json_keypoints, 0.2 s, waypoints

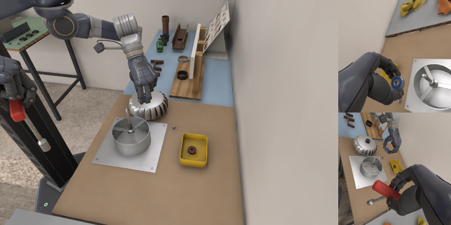R 328 -136 386, 0 0 -100, 49 87 0, 16, tips 15 29 124, 24 60 125, 6 60 125, -10 43 56, -22 41 51. L 437 163 220, 1 0 -100, -82 57 0, 27, tips 14 -22 124, 24 -63 126, 6 -65 125, -10 -43 56, -22 -41 51. Base. Camera 768 -279 665, -33 65 -69, 89 45 0
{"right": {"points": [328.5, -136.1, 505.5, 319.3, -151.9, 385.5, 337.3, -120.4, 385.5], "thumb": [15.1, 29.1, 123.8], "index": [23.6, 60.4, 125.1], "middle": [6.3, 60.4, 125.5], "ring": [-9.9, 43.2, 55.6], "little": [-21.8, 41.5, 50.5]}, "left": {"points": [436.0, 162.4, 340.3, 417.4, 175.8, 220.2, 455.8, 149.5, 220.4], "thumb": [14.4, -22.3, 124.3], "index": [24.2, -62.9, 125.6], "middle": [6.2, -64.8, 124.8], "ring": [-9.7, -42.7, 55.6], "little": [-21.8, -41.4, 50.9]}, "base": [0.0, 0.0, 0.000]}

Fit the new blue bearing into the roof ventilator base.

{"right": {"points": [327.8, -136.3, 506.0, 322.2, -145.8, 386.0, 333.1, -126.7, 386.0], "thumb": [17.5, 54.0, 114.3], "index": [21.6, 47.8, 120.3], "middle": [5.4, 48.5, 120.4], "ring": [-10.0, 43.5, 55.5], "little": [-21.0, 40.5, 51.4]}, "left": {"points": [398.5, 121.3, 339.5, 387.2, 133.1, 219.5, 408.5, 108.7, 219.4], "thumb": [17.3, -47.1, 117.3], "index": [22.0, -50.8, 121.5], "middle": [5.7, -54.5, 120.4], "ring": [-10.7, -42.4, 55.7], "little": [-21.2, -40.8, 51.7]}, "base": [0.1, 0.1, -0.001]}
